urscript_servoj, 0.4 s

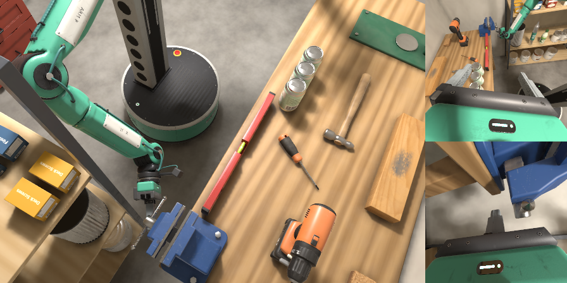R joints 42 79 -95 89 -22 -72 -121, 471 -768 -8, 57 -81 -15, 0 -18 98, 0. L joints 55 23 -29 118 -89 85 -31, 495 9 366, 0 -85 -53, -95 16 -25, 110. Torso joints 732. Camera 655 -833 937, -16 37 -91, 87 49 5
servoj([0.7278, 1.3864, -1.6634, 1.5528, -0.3903, -1.2507, -2.1119]) # right
rq_move(255) # right
servoj([0.9598, 0.4085, -0.5112, 2.0515, -1.5455, 1.4867, -0.5480]) # left
rq_move(0) # left
set_torso([0.732])

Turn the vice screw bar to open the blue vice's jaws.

servoj([0.7707, 1.5142, -1.6077, 1.5637, -0.3757, -1.1032, -2.1640]) # right
servoj([0.9571, 0.4120, -0.5074, 2.0550, -1.5422, 1.4866, -0.5487]) # left
